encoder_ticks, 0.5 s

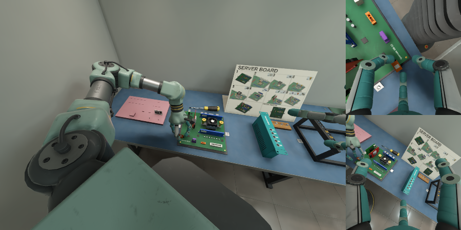R joints 78 47 -36 136 -133 106 -77, 456 -130 372, 60 54 -60, 60 -79 -11, 142, tips 0 -82 147, 71 41 147, -71 41 147. L joints 84 58 -103 116 125 -79 98, 368 218 49, -22 -33 -92, -88 -34 34, 45, tips 0 31 147, 26 -15 147, -26 -15 146. Torso joints 366. Base. Head 38 48. Camera 88 49 579, 52 41 -75, 61 -79 0
2931,2585,1642,3590,530,3258,1177,142,0,-82,147,71,41,147,-71,41,147,3009,2710,876,3370,3465,1152,3163,45,0,31,147,26,-15,147,-26,-15,146,366,0,0,2048,2478,2596

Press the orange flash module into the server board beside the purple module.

2931,2585,1642,3590,530,3258,1177,142,0,-82,147,71,41,147,-71,41,147,3024,2714,878,3376,3481,1141,3170,45,0,31,147,26,-15,147,-26,-15,147,366,0,0,2048,2477,2596
